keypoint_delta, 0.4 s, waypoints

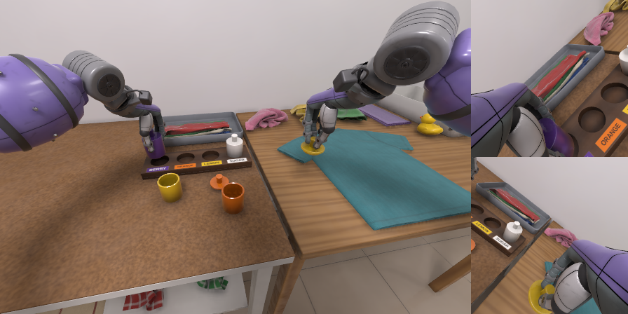R 175 216 369, 0 100 3, -24 -3 97, 8, tips 16 34 124, 22 57 126, 4 56 125, -12 51 122. L -222 272 461, 0 100 2, -9 2 -100, 44, tips 15 -12 124, 21 -70 125, 4 -73 126, -12 -66 122. Base. Head -11 35. Camera 368, 0 58 81, 100 0 0

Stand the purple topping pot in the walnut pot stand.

R500500500498499507502500492t502510497i499491497m500497499r500500500 L500518510501500515498500486t500482498i499509498m499504499r500501500 B500500500
